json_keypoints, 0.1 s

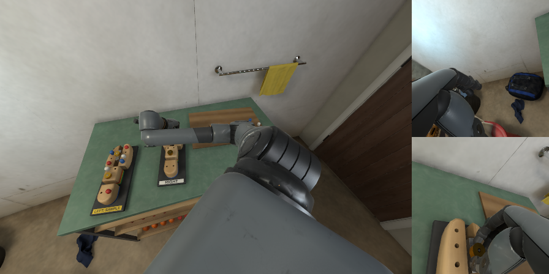R 535 -329 75, 0 0 -100, 20 -98 0, 17, tips 16 29 123, 25 64 124, 6 62 124, -14 42 56. L 414 443 356, 0 0 -100, -100 0 0, 96, tips 17 13 122, 29 -106 123, 6 -107 125, -18 -107 121. Base. Head -52 50. Camera 97 -61 628, 39 -51 -77, -79 -61 0
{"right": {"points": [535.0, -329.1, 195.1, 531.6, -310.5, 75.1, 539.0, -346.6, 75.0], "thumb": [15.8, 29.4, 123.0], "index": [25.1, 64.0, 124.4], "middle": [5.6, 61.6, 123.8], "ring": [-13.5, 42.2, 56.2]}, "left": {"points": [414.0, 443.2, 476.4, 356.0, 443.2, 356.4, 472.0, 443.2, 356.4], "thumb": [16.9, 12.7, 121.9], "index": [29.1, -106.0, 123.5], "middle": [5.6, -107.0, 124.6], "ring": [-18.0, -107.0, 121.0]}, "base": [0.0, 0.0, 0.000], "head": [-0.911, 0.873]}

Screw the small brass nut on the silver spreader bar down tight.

{"right": {"points": [538.9, -327.5, 197.0, 532.6, -309.5, 77.0, 544.0, -345.7, 77.0], "thumb": [15.7, 28.4, 123.0], "index": [25.1, 65.0, 124.4], "middle": [5.6, 62.7, 123.8], "ring": [-13.4, 42.2, 56.2]}, "left": {"points": [414.3, 443.3, 476.2, 356.3, 443.3, 356.2, 472.3, 443.3, 356.2]}}
